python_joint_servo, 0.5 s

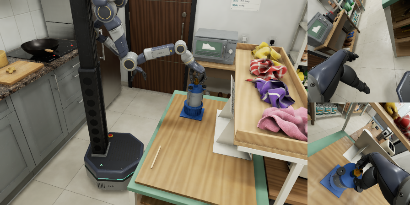R joints -3 26 6 79 -5 -68 3, 593 -214 1047, -1 0 -100, 99 -10 0, 30, tips 11 23 124, 24 68 125, 5 69 125, -10 42 56, -22 41 51. L joints 2 -39 12 80 35 -5 -26, 191 289 797, 0 0 -100, -96 -29 0, 96, tips 15 12 123, 21 -106 124, 4 -106 125, -13 -107 122, -28 -104 102. Torso joints 814. Base. Camera 370 -1440 1655, -2 85 -53, 100 4 2
right.servo_j([-0.059, 0.458, 0.110, 1.380, -0.085, -1.195, 0.048])
right.gripper.move(0.030)
right.move_thumb(0.011, 0.023, 0.124)
right.move_index(0.024, 0.068, 0.125)
right.move_middle(0.005, 0.069, 0.125)
right.move_ring(-0.010, 0.042, 0.056)
right.move_little(-0.022, 0.041, 0.051)
left.servo_j([0.030, -0.687, 0.218, 1.392, 0.614, -0.090, -0.450])
left.gripper.move(0.096)
left.move_thumb(0.015, 0.012, 0.123)
left.move_index(0.021, -0.106, 0.124)
left.move_middle(0.004, -0.106, 0.125)
left.move_ring(-0.013, -0.107, 0.122)
left.move_little(-0.028, -0.104, 0.102)
torso.move(0.814)
base.move(0.000, 0.000, 0.000)

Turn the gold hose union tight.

right.servo_j([0.238, 0.679, -0.025, 1.043, 0.596, -1.440, -1.125])
right.gripper.move(0.031)
right.move_thumb(0.014, 0.024, 0.125)
right.move_index(0.024, 0.069, 0.125)
right.move_middle(0.006, 0.070, 0.125)
right.move_ring(-0.010, 0.040, 0.063)
right.move_little(-0.021, 0.039, 0.057)
left.servo_j([0.029, -0.687, 0.217, 1.391, 0.615, -0.088, -0.449])
